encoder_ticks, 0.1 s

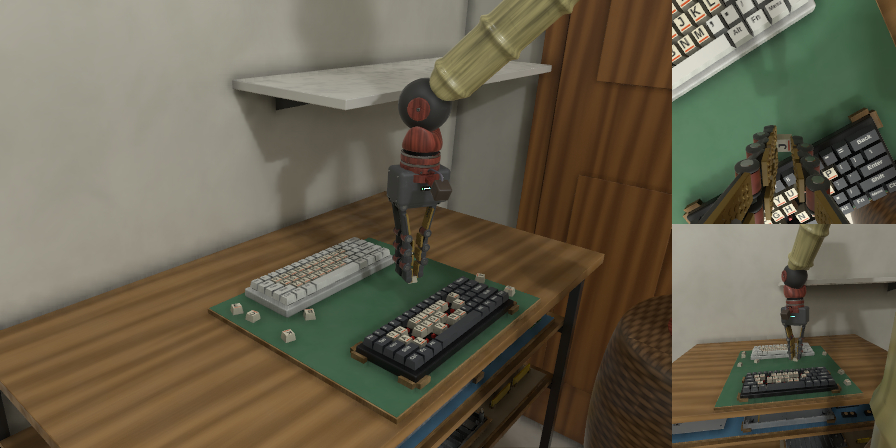R joints -31 2 33 100 0 44 49, 454 256 78, 0 0 -100, -30 -95 0, 14. Torso joints 95. Camera -173 912 512, 73 -57 -37, -61 -79 2
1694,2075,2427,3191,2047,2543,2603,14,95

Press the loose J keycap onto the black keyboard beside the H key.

1668,2042,2435,3229,2051,2536,2876,11,95
